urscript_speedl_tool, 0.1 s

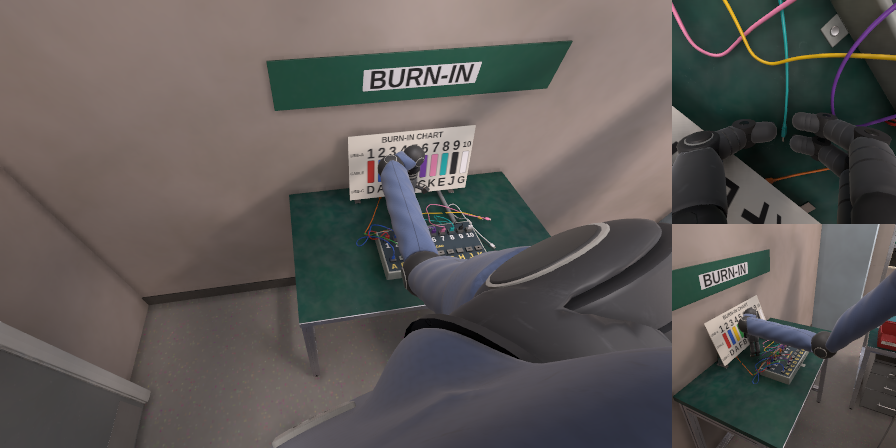R 267 932 854, 0 100 -1, -59 -1 -81, 16, tips 0 -20 158, 15 19 160, -15 18 160. Base. Head -35 50. Camera 953, 0 77 64, 100 0 0

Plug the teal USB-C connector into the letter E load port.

speedl(in_tool([-0.015, 0.006, 0.020, -0.02, 0.08, 0.20]), a=5)
rq_move(228)
set_thumb([0.000, 0.000, 0.000])
set_index([0.000, 0.000, 0.000])
set_middle([0.000, 0.000, 0.000])
set_base([0.000, 0.000, 0.00])
set_head([0.00, 0.00])
